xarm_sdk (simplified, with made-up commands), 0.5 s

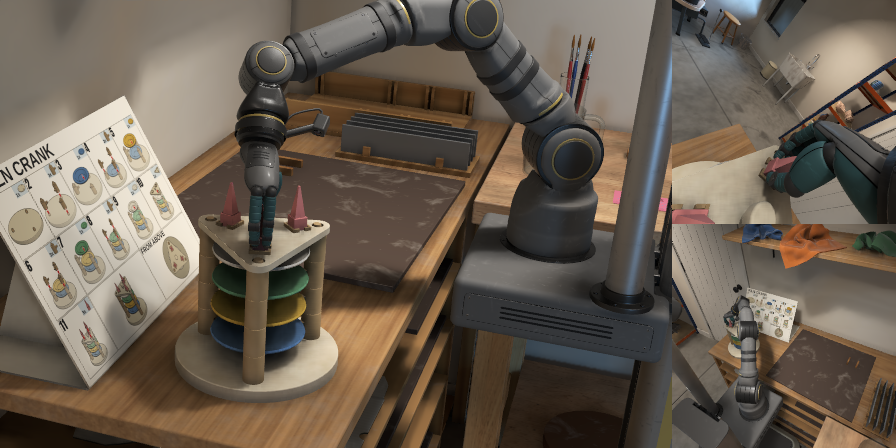R 391 412 1069, -2 7 -100, -26 96 7, 15, tips 12 24 104, 18 52 105, 4 53 105. Base. Camera -5 1542 1589, 24 -89 -39, -96 -28 6
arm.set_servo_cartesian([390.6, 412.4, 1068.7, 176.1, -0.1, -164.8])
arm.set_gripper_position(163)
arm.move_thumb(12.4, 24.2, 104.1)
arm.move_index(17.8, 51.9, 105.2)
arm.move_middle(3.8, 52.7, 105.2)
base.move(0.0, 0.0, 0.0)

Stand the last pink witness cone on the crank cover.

arm.set_servo_cartesian([391.1, 412.4, 1064.9, 176.1, -0.1, -164.8])
arm.set_gripper_position(11)
arm.move_thumb(13.5, 34.7, 101.2)
arm.move_index(17.3, 44.6, 103.0)
arm.move_middle(3.9, 47.8, 103.3)
base.move(0.2, -0.1, 0.0)
